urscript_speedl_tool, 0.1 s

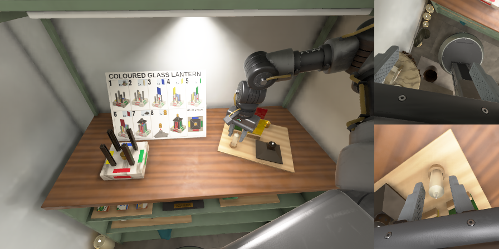R 204 465 417, 0 100 0, -76 1 65, 38. L -343 132 49, -12 98 12, 97 9 24, 110. Base. Head -21 44. Camera 539, 0 69 72, 100 0 0

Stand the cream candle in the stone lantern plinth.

speedl(in_tool([-0.003, 0.004, 0.013, 0.00, 0.00, 0.00]), a=5) # right
rq_move(165) # right
speedl(in_tool([0.000, 0.000, 0.000, 0.00, 0.00, 0.00]), a=5) # left
rq_move(0) # left
set_base([0.000, 0.000, 0.00])
set_head([0.00, 0.00])
